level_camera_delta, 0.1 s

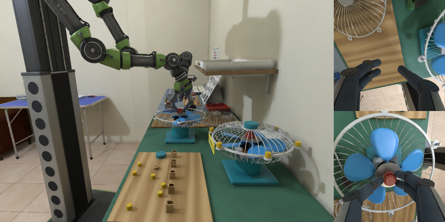R 59 247 972, -14 99 1, -99 -14 4, 23, tips 0 -21 145, 12 20 146, -12 19 146. L 87 234 1193, -1 100 0, -41 -1 -91, 36, tips 0 27 146, 12 -26 146, -12 -26 147. Base. Camera 407, -1 25 97, 100 3 0

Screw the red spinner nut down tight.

R499500499500554500483t500507498i500495499m500494498 L500500500500500500499t500500500i500501500m500500500 B500500500
